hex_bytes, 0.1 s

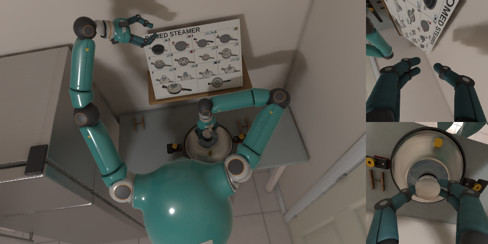R -17 1152 633, 1 100 -1, -93 0 -38, 42, tips 0 -30 145, 12 30 146, -12 30 147. L -197 621 783, 77 48 42, -19 -44 87, 26, tips 0 22 146, 12 -21 147, -12 -21 147. Base. Camera 2178, -10 85 52, 99 12 0

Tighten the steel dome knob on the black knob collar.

8017FF8078027FF7D9C7B8007A781F80084B813800848810800800800800800800CA5800800800800800800800800800800800800
